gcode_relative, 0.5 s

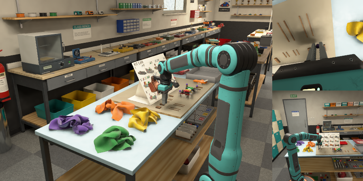R 465 -344 55, 0 0 -100, 10 99 0, 12. Base. Camera -4 952 618, 43 -84 -33, -89 -46 0

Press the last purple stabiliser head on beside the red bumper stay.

G91 G1 X-42.8 Y-99.0 Z15.6 A0.1 B-0.3 C-9.6 S0.0
